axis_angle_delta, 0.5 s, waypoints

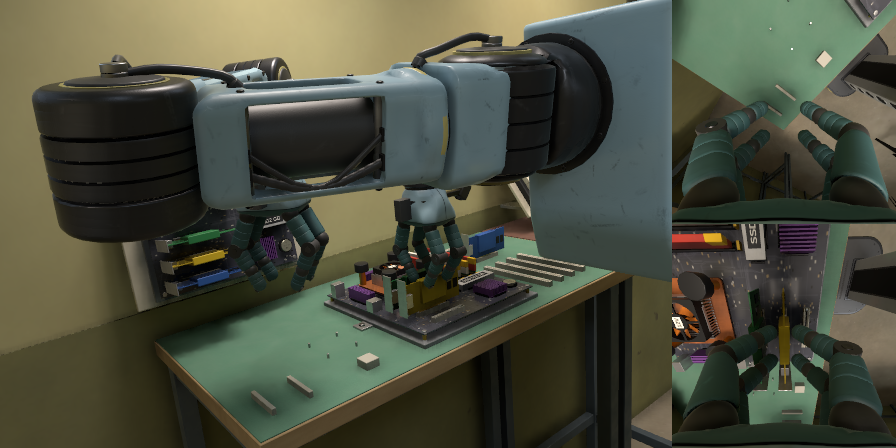R 356 50 81, 0 0 -100, -100 0 0, 15, tips 18 -15 130, 19 16 131, -19 16 131, -19 -15 131. L 346 300 151, 0 0 -100, -79 -62 0, 33, tips 19 24 131, 19 -24 131, -19 -24 131, -19 24 131. Base. Camera -227 592 350, 82 -54 -22, -57 -82 -11

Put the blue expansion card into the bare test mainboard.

right position: 1.4 -2.8 2.7; gripper: 1.7; thumb: 0.0 -0.1 0.0; index: 0.0 0.1 0.0; middle: 0.0 0.1 0.0; ring: 0.0 -0.1 0.0
left position: 0.0 0.0 0.0; thumb: 0.1 0.0 0.0; index: 0.0 0.0 0.0; middle: 0.0 0.0 0.0; ring: 0.0 0.0 0.0
base: 0.0 0.0 0.0
